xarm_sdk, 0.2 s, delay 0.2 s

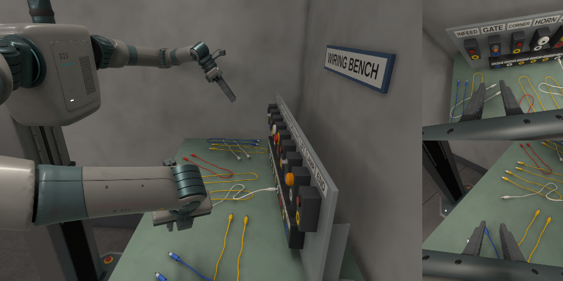R 497 -265 140, -24 54 -81, 91 41 -1, 34. L 610 407 322, 57 0 -82, 1 -100 0, 34. Base. Camera 667 -794 607, -13 91 -38, 99 12 -3
right.set_servo_cartesian([497.4, -264.7, 139.8, -179.6, -36.1, 113.7])
right.set_gripper_position(228)
left.set_servo_cartesian([610.1, 407.2, 321.8, 179.7, -35.1, 1.0])
left.set_gripper_position(229)
base.move(0.0, 0.0, 0.0)

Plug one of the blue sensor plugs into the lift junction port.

right.set_servo_cartesian([483.6, -256.9, 105.1, -179.6, -36.2, 133.3])
left.set_servo_cartesian([610.4, 406.8, 321.6, 179.7, -35.1, 1.0])
